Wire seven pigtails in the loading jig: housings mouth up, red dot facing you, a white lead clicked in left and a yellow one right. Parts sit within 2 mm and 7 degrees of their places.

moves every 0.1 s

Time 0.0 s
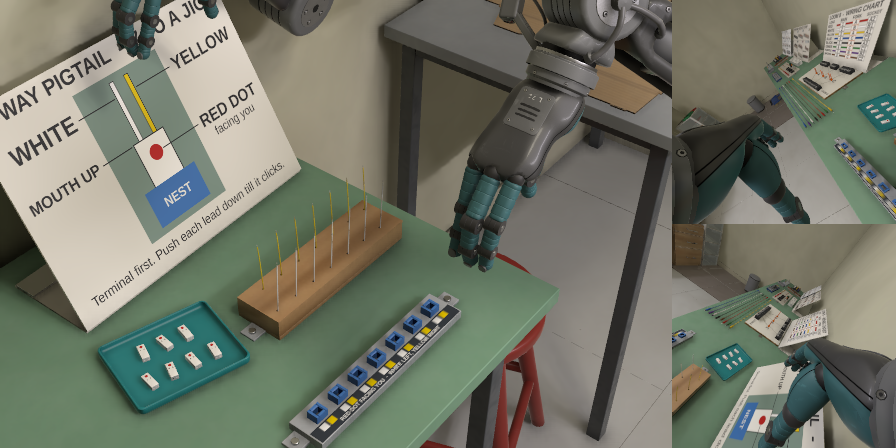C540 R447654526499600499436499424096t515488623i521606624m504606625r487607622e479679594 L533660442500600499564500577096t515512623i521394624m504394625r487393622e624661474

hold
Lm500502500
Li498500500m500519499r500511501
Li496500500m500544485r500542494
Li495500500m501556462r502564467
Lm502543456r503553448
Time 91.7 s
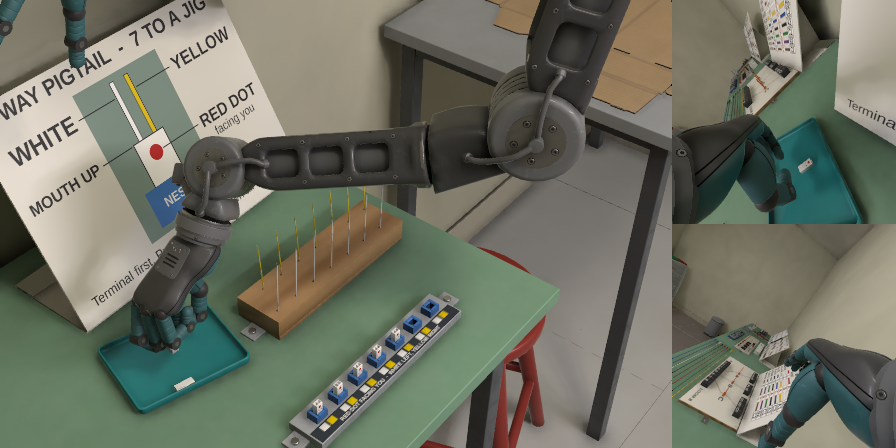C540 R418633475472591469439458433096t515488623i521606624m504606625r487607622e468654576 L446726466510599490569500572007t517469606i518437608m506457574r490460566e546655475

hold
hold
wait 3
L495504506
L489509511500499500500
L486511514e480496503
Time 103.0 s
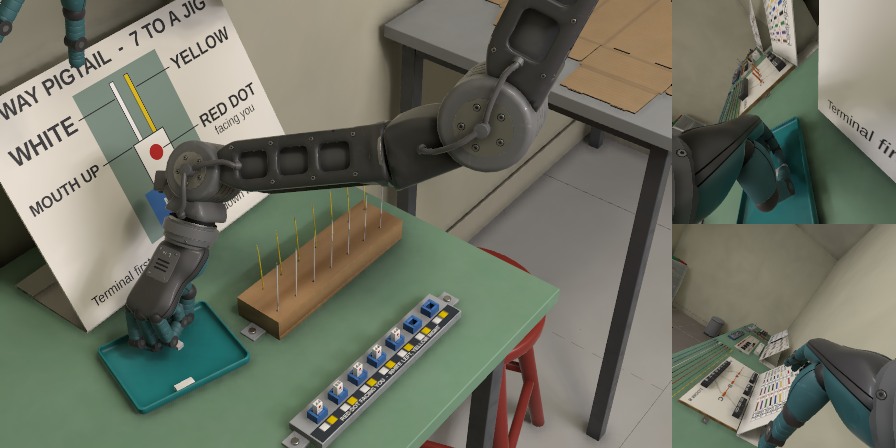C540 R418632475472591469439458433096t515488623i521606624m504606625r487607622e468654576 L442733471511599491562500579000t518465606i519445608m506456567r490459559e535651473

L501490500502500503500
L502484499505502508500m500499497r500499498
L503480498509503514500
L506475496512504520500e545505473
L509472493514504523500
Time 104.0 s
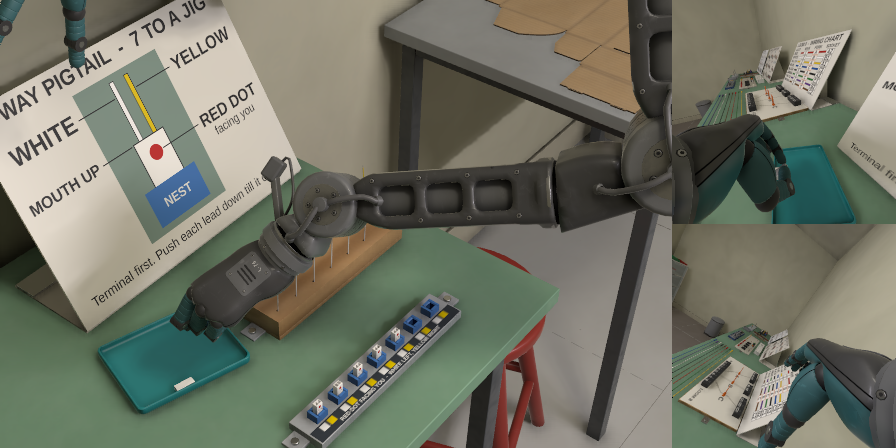C540 R418633475472591469439458433096t515488623i521606624m504606625r487607622e468654576 L456715462458587527568511572000t518465606i519445608m506455563r490458556e579648451

L554498485512505518500e560482505
L555500498513505517500
L555503507515504516500
L554505514516503516500
L553506518517501517500
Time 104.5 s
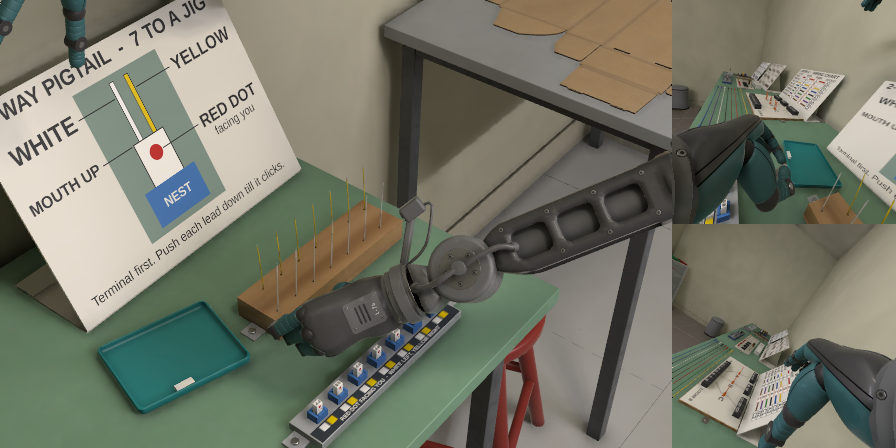C540 R418632475472591469439458433096t515488623i521606624m504606625r487607622e468654576 L482713462440563549571513569000t518465606i519445608m506455563r490458556e605642463

L553507522517500517500
L552507522518498517500
L549508521517496516500
L544509520515496515500
L534512518510497510500
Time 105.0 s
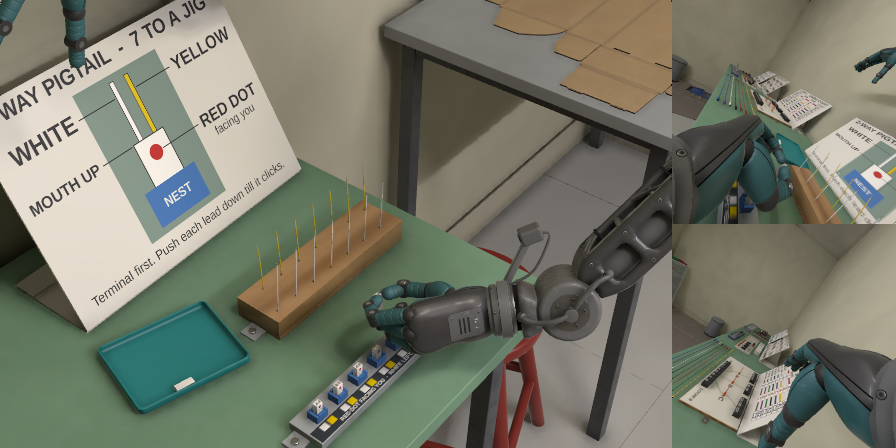C540 R418633475472591469439458433096t515488623i521606624m504606625r487607622e468654576 L507715472425528561565511575000t518465606i519445608m506455563r490458556e612640483

L525515512
L517517509
L514517507
L508511505
hold
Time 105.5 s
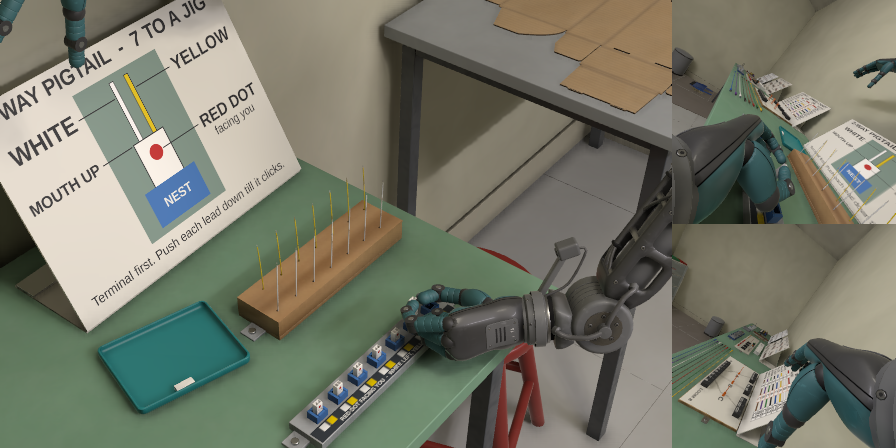C540 R418633475472591469439458433096t515488623i521606624m504606625r487607622e468654576 L516722477424522561564511576000t518465607i519445608m506455563r490458556e610641486

hold
hold
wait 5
L500502499
L501504498
L501504498
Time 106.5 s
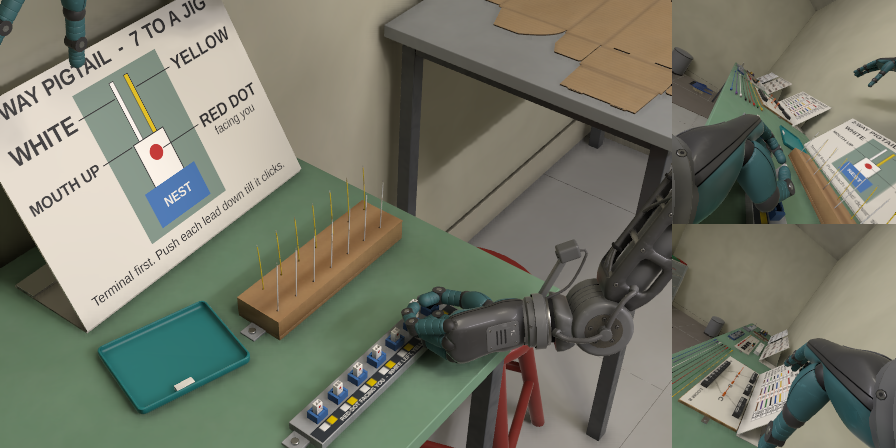C540 R418633475472591469439458433096t515488623i521606624m504606625r487607622e468654576 L516723476424522561564511576000t518465607i519445608m506455563r490458556e609642486

L501503499
L499503500
L497502500
L497501500
L498501500
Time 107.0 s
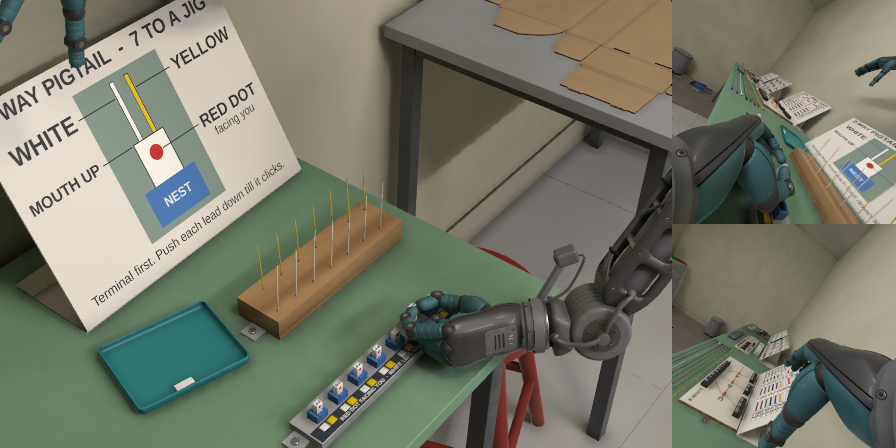C540 R418632475472591469439458433096t515488623i521606624m504606625r487607622e468654576 L516724476424522561564511576000t518465607i519445608m506455563r490458556e608643486

hold
L500501501
hold
L501502501
hold
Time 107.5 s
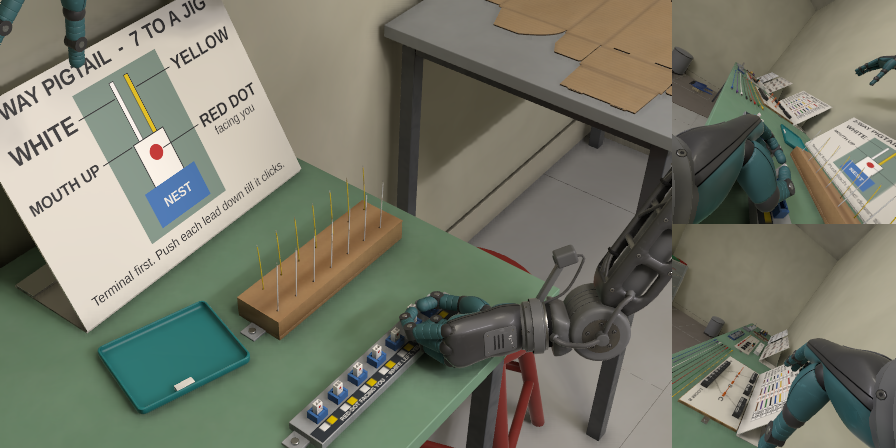C540 R418633475472591469439458433096t515488623i521606624m504606625r487607622e468654576 L516725477424522561564510576000t518465607i519445608m506455563r490458556e608643486

hold
L499500500499500499500e500499504
L499501500498500497500
L500501500
L501501499
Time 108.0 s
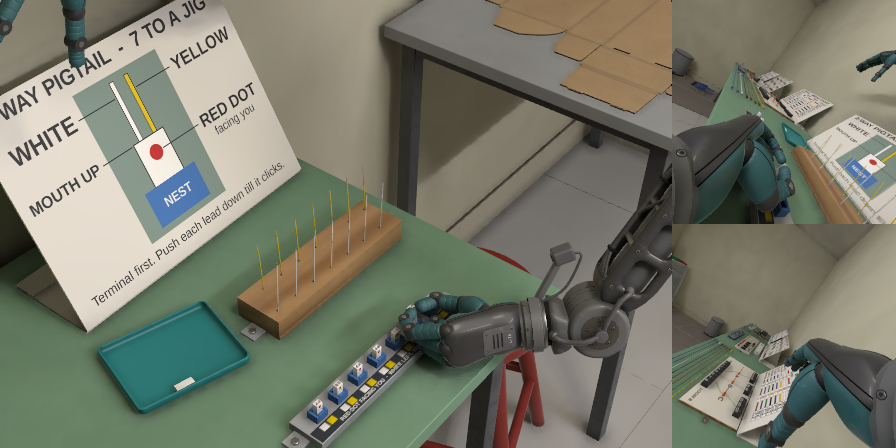C540 R418632475472591469439458433096t515488623i521606624m504606625r487607622e468654576 L516725477424525560564510576000t518465606i519445608m506455563r490458556e608643487

hold
L500500499
hold
hold
hold
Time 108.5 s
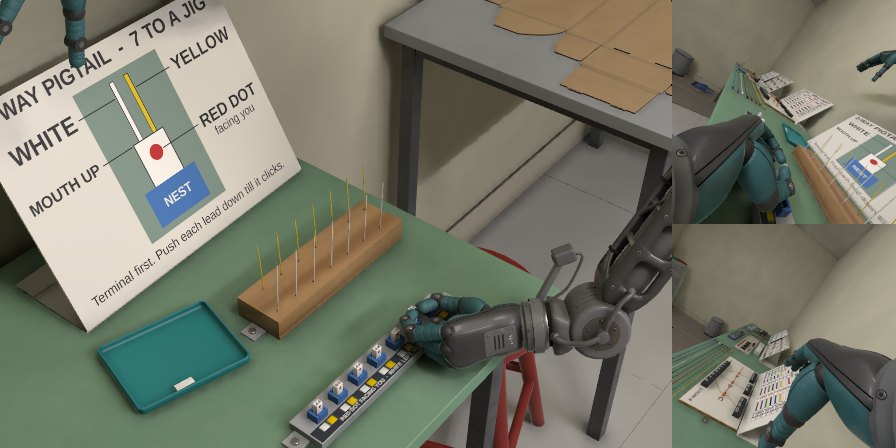C540 R418633475472591469439458433096t515488623i521606624m504606625r487607622e468654576 L516725476424525560564510576000t518465606i519445608m506455563r490458556e608643487

L500500500t500497498i501503498
Lt500499500i500501500
Lt500502500i500498500
Lt500504501i499496500
Lt500504500
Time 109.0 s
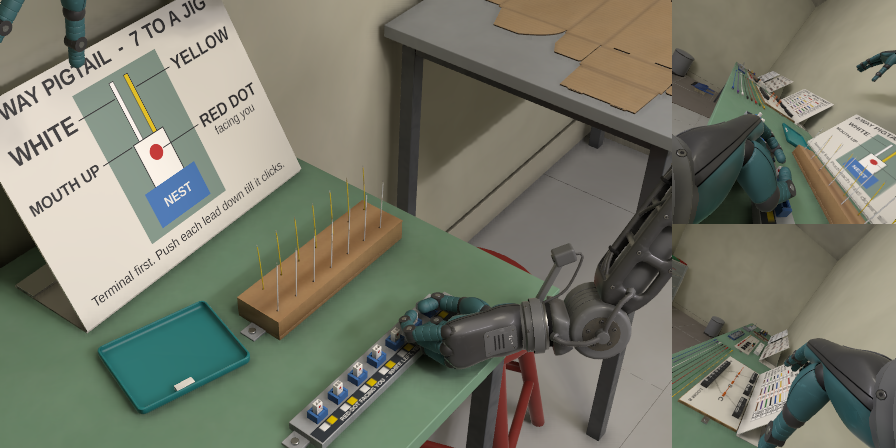C540 R418632475472591469439458433096t515488623i521606624m504606625r487607622e468654576 L516725476424525560564510576004t518468607i518443608m506455563r490458556e608643487

Lt499500500i500496500m500501505r500501504
Li500497500m500502507r500502506
Li500498500m500502507r500502507
Lt500499500m500500505r500500502
Lr500500503
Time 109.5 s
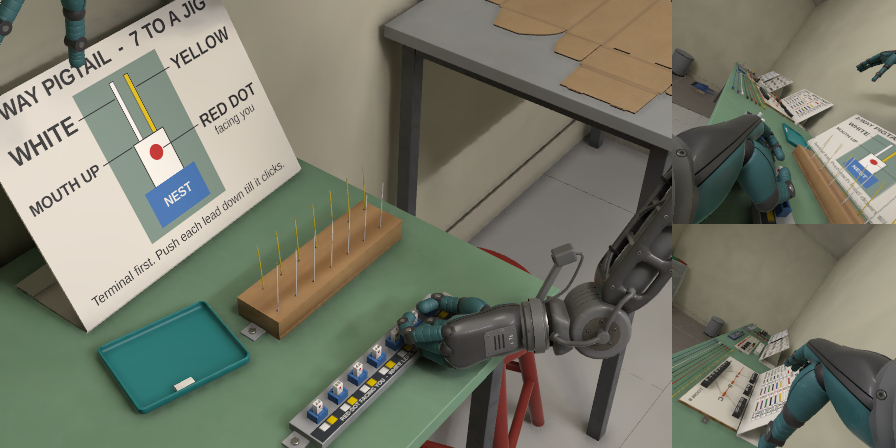C540 R418632475472591469439458433096t515488623i521606624m504606625r487607622e468654576 L516725476424525560564510576004t517467607i518439608m506457571r490460562e608643487

hold
L500499500499500500500t500506500i499494500r500500503
L500488500498501499500t500509500i499491500m500500502r500500503
L497477499496502498500r500500503
L484474493493502496500m500500502r500500501
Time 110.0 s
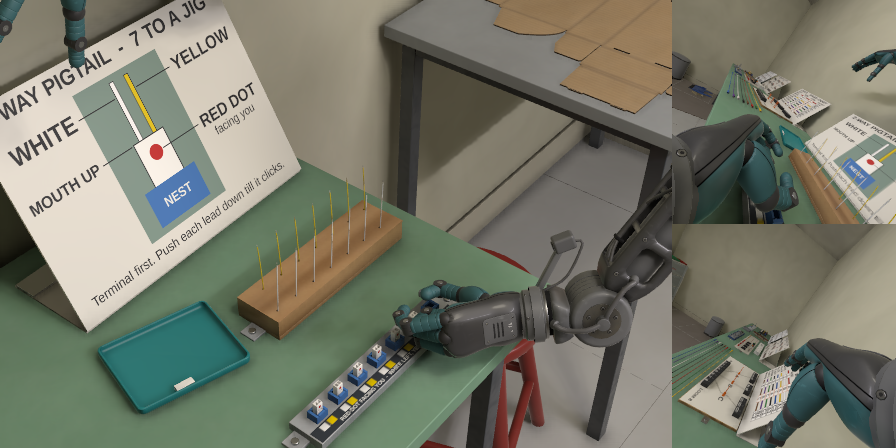C540 R418633475472591469439458433096t515488623i521606624m504606625r487607622e468654576 L515720476426529561566512574016t517475607i517431608m506457573r490460566e612640487

L468479487490502495500
L454487482489502493500
L449496480489501491500
L447500479488501490500
L446501480489502489500
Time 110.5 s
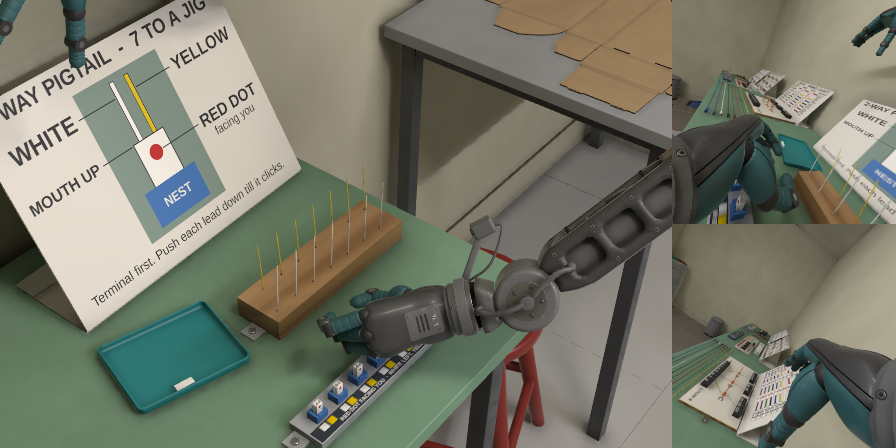C540 R418633475472591469439458433096t515488623i521606624m504606625r487607622e468654576 L491717467433551555570517570017t517476607i517430608m506456574r490460566e609642478

L446501480489502488500
L447501479489502487500
L448501481489503487500
L450502481490503487500
L454509482490503485500e444490436
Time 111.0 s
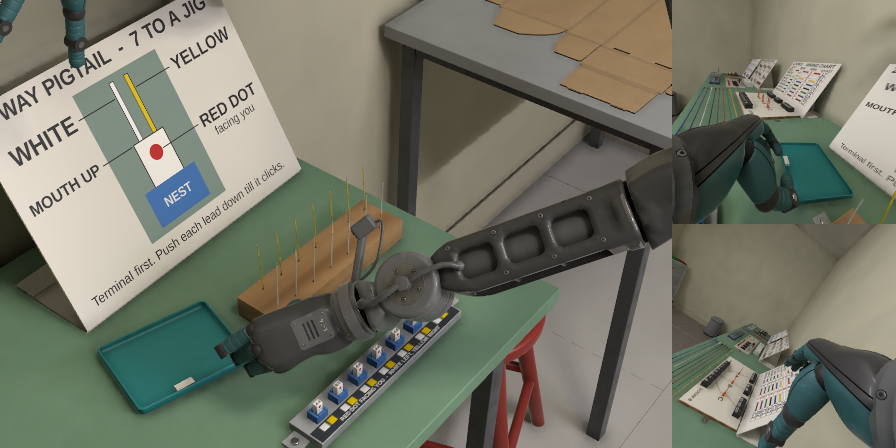C540 R418632475472591469439458433096t515488623i521606624m504606625r487607622e468654576 L465718457449573546576514564017t517476607i517430608m506456574r490460566e590644451

L458517484491503482500e438489448
L464521487492503481500e438490463
L471521491494502483500e444490475
L481516494496502488500e459492485
L491508496498501494500e479495493
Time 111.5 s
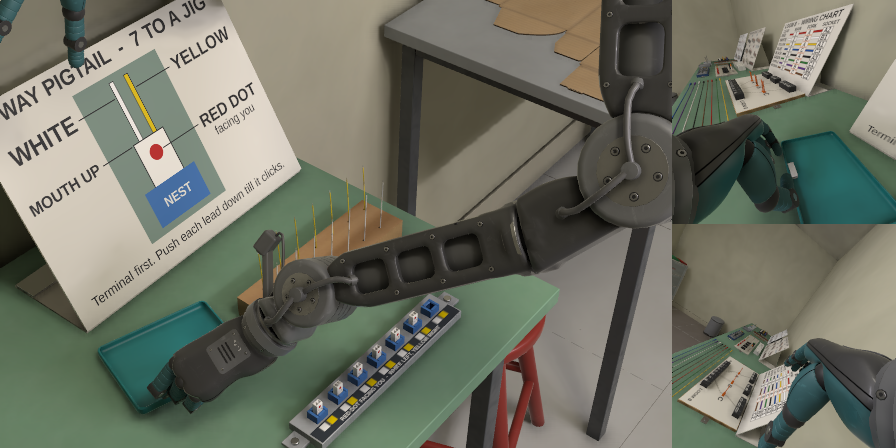C540 R418632475472591469439458433096t515488623i521606624m504606625r487607622e468654576 L451728451471588538580500560017t517476607i517430608m506456574r490460566e562640434

hold
hold
hold
hold
hold
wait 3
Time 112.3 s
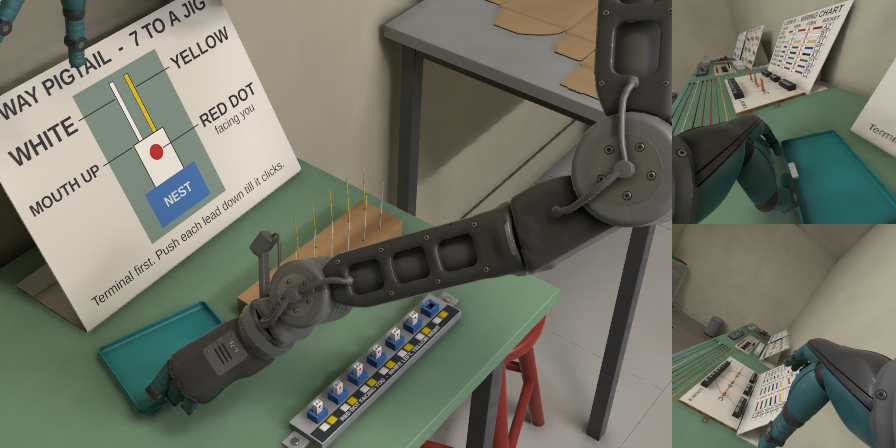C540 R418632475472591469439458433096t515488623i521606624m504606625r487607622e468654576 L451728451472588538580500560017t517476607i517430608m506456574r490460566e561639433

L499499501494500496500
L499498502488500491500
L497496503483501487500
L497497503479501484500
L496497503477501482500e470501506
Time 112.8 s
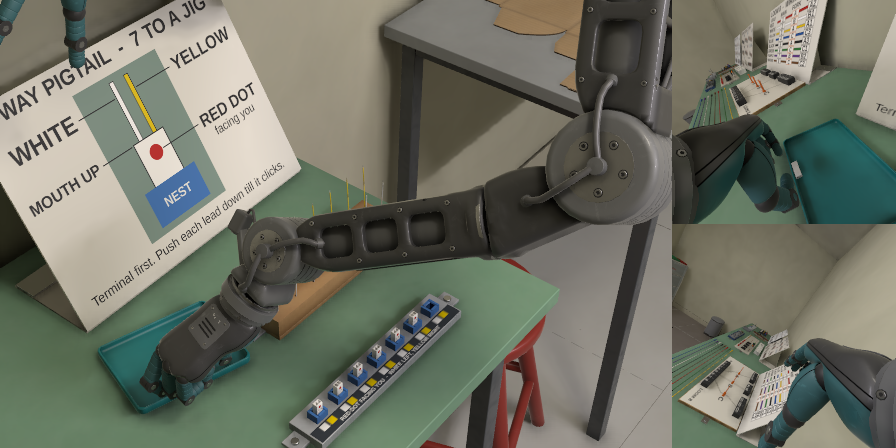C540 R418632475472591469439458433096t515488623i521606624m504606625r487607622e468654576 L451728451489599513580501560017t517476607i517430608m506456574r490460566e555639434

L497498505477501482500e466502510
L497498503476501482500e464502514
L497499503476501482500
L496499504476501482500
L497499504476500482500
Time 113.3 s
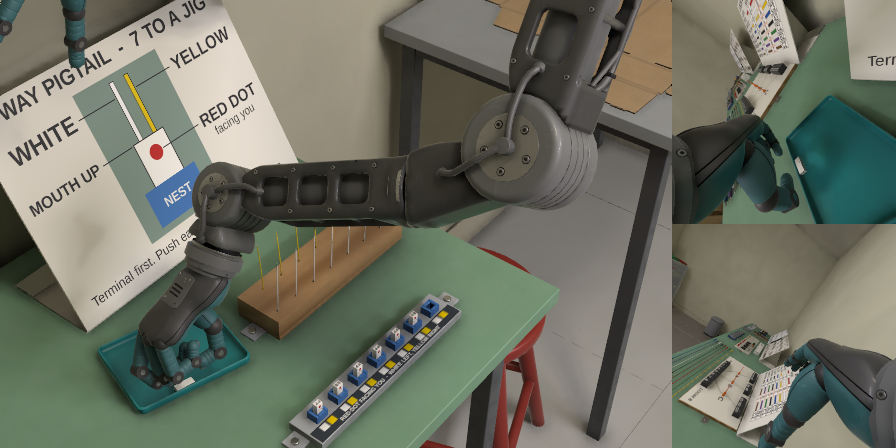C540 R418632475472591469439458433096t515488623i521606624m504606625r487607622e468654576 L451727451519594472581501558017t517476607i517430608m506456574r490460566e538641442

L497499503477500482500
L498500502478501483500
L498500502483501486500
L499500502488500491500
L499499500494500495500
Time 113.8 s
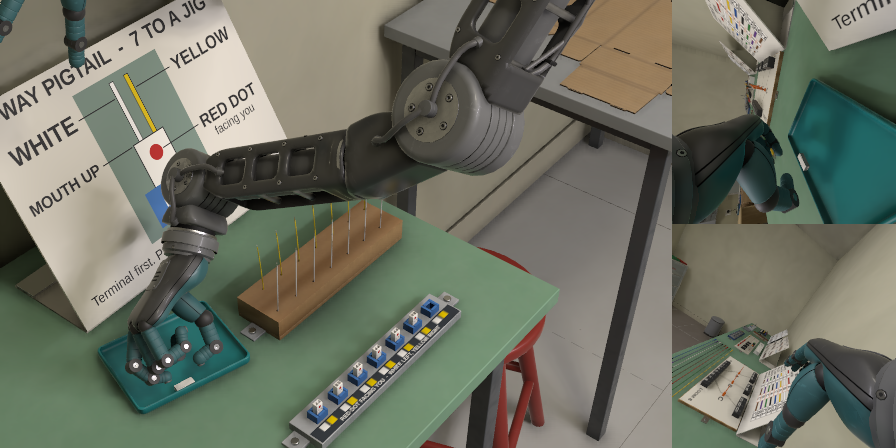C540 R418632475472591469439458433096t515488623i521606624m504606625r487607622e468654576 L451726451538575446581500558017t517476607i517430608m506456574r490460566e523641457

hold
L500500499
hold
hold
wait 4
L499507501499501500500
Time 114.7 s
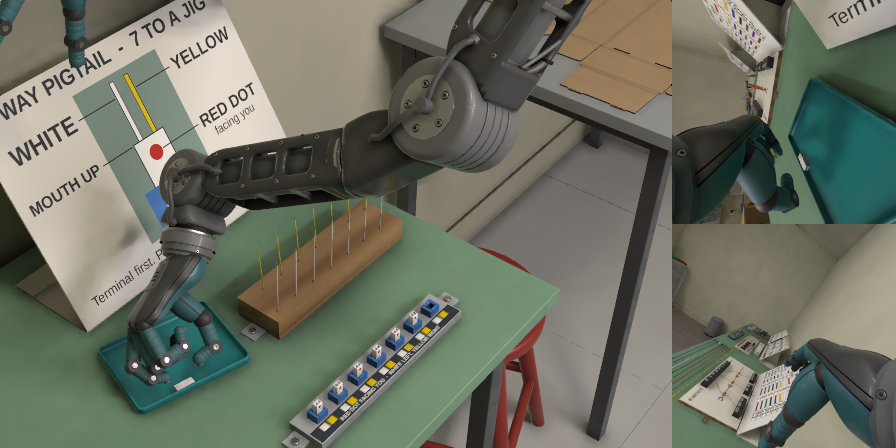C540 R418632475472591469439458433096t515488623i521606624m504606625r487607622e468654576 L450726451539574446582500558017t517476607i517430608m506456574r490460566e522641458

L498513501
L498514502500501500500
L499511501
L500509500
L501508500
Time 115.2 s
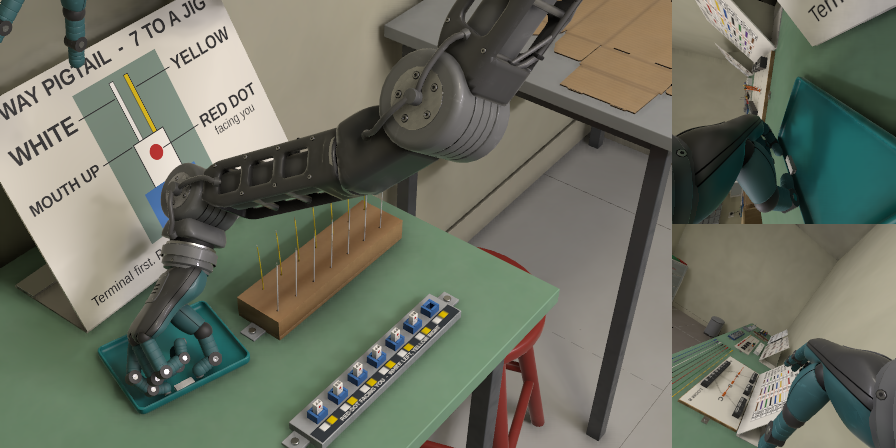C540 R418632475472591469439458433096t515488623i521606624m504606625r487607622e468654576 L450731451538574445582500557017t517476607i517430608m506456574r490460566e520642463

L500505500
L500503500
hold
hold
hold
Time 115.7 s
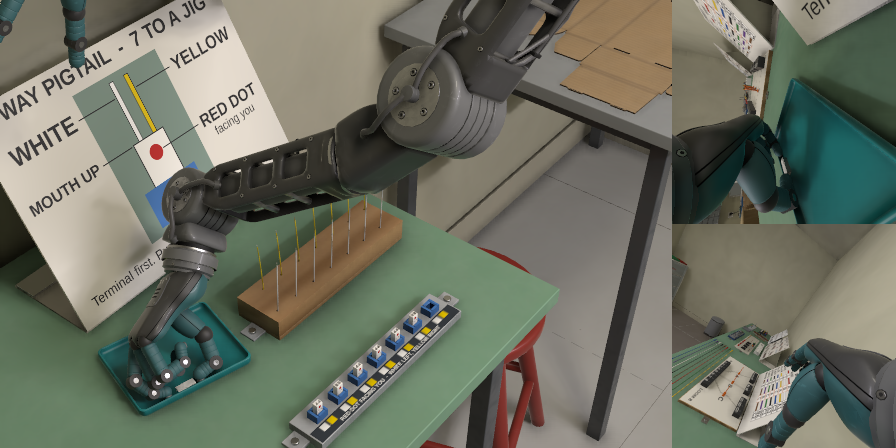C540 R418633475472591469439458433096t515488623i521606624m504606625r487607622e468654576 L450733451538574445582500557017t517476606i517430608m506456574r490460566e520642465

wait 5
L500500500
hold
hold
Lt501495500i500505500
hold
Li501505500
Li501505500
Li501505500
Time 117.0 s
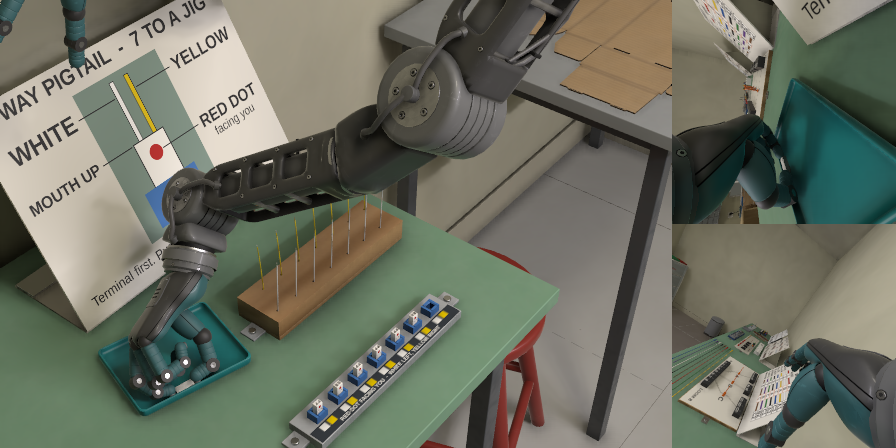C540 R418632475472591469439458433096t515488623i521606624m504606625r487607622e468654576 L450733451538574445582500557010t517471607i518435608m506456574r490460566e520642464

Lt500502499i500502499
Lt500499498i500503498m500500498r500500498
Lt500496498i500504497m500500497r500500497
Lm500500497
Lt501494498i501506498m500500497r500500497
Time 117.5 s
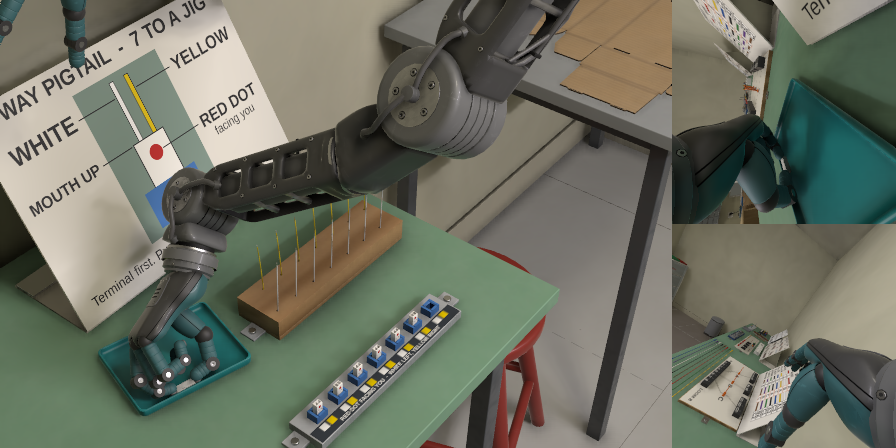C540 R418632475472591469439458433096t515488623i521606624m504606625r487607622e468654576 L450733451538574445582500557010t517471606i518437608m507456571r490460563e520642464

Lm500500497r500500497
Lm500500497
Li501507497m500500497r500500497
Lm500500497
Lm500500497r500499497
Lm500500497
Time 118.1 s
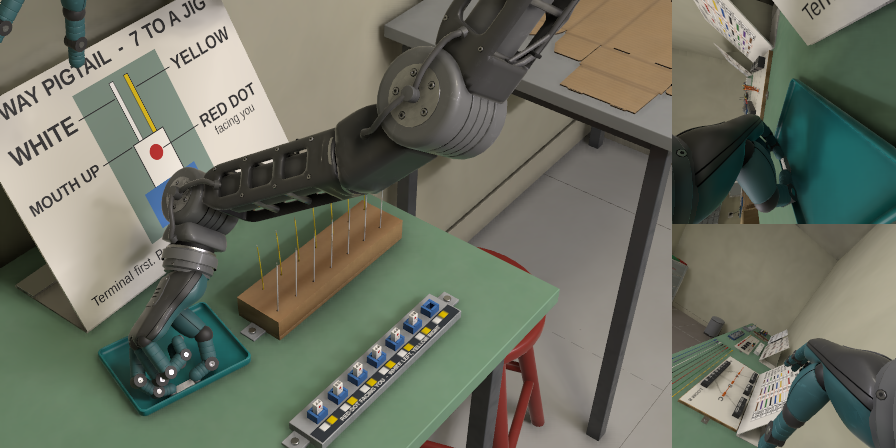C540 R418632475472591469439458433096t515488623i521606624m504606625r487607622e468654576 L450732451538574445582500557009t517470606i518437608m507456565r490459558e520642464

L500496500501501501500
L500490500502501502500m500499498r500499499
L499487502506501505500
L497487505513501509500
L497491507520502513500t500495498i501505498r499499499
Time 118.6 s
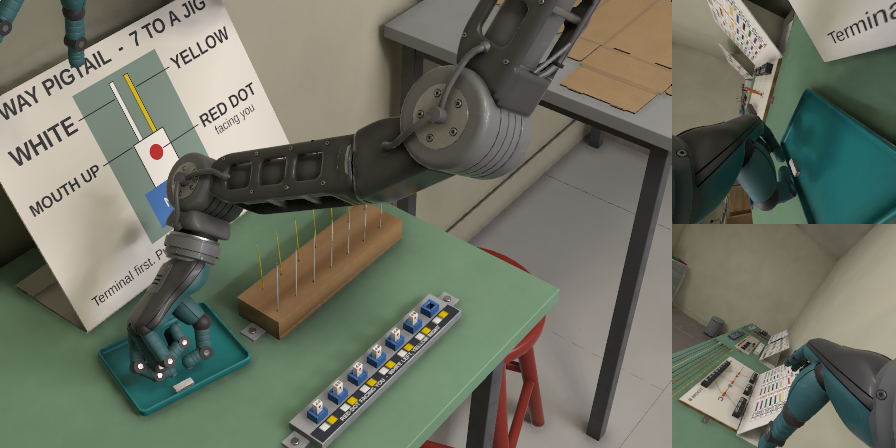C540 R418632475472591469439458433096t515488623i521606624m504606625r487607622e468654576 L449728453530584455583500555002t518466604i519443605m507455563r490458557e525642456

L498496506523502515500t500497500i501503500
L499500506523502515500t499499503i500502503m500501511r500502510
L498500505515502510500t499499503i500502503
Lt499498502i499503502
L499500501501500501500t500496500i500504500
